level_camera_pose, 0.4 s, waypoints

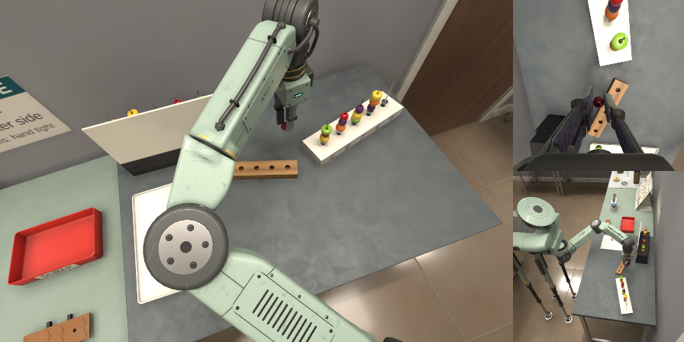R 28 484 397, -1 100 0, 37 0 -93, 18. Base. Camera 1486, -8 88 48, 100 10 0
R507621349499600500537500407018 B500500500

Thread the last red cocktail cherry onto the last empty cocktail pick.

R531616359500600500544500410015
